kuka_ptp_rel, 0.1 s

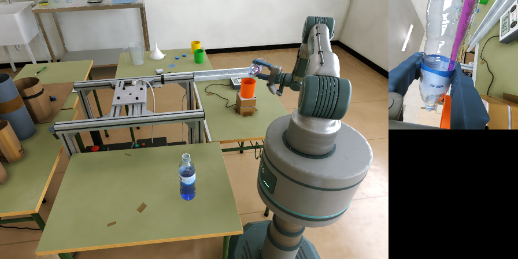R joints 113 74 81 -79 -86 -61, 4 -691 183, 82 -57 1, 6 7 -100, 56. Torso joints 270. Camera 494 631 863, -9 -78 -62, -99 13 -2

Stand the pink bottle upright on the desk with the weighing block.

PTP_REL {A1 0.01, A2 0.34, A3 -0.32, A4 0.05, A5 -0.08, A6 4.50}
GRIP(47.7)
